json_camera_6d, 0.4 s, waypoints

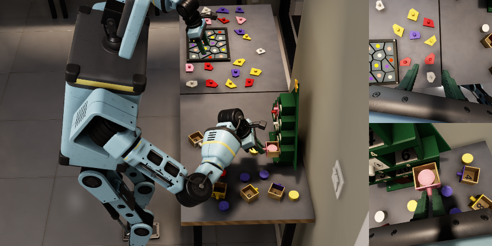R 285 97 1970, 59 54 60, 1 74 -67, 10. L 87 -318 2234, 35 69 63, -25 72 -65, 51. Base. Camera 1639, -3 -67 -74
{"right": {"position": [0.285, 0.097, 1.970], "rotation": [0.806, -0.405, -0.432, 0.010, 0.739, -0.674], "gripper": 0.010}, "left": {"position": [0.087, -0.318, 2.234], "rotation": [0.902, -0.076, -0.425, -0.246, 0.719, -0.650], "gripper": 0.051}, "base": [0.000, 0.000, 0.000]}

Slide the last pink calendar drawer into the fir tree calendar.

{"right": {"position": [0.311, 0.097, 1.970], "rotation": [0.807, -0.404, -0.430, 0.011, 0.739, -0.673], "gripper": 0.007}, "left": {"position": [0.087, -0.318, 2.234], "rotation": [0.902, -0.076, -0.425, -0.246, 0.719, -0.650], "gripper": 0.051}, "base": [0.000, 0.000, 0.000]}
